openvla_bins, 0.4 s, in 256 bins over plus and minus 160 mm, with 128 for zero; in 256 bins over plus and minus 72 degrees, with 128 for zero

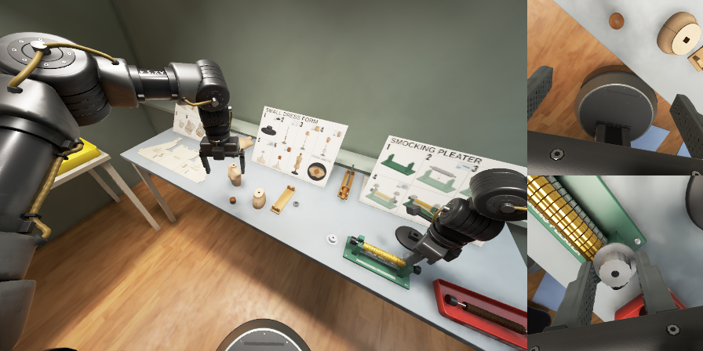R 454 246 532, 0 72 69, 82 -40 41, 36. L -132 -20 610, 0 72 69, 100 1 -1, 110. Base. Camera 1398, 0 -72 -69

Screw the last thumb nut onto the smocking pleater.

128 128 128 128 128 128 0 128 128 128 128 128 128 255 128 128 128
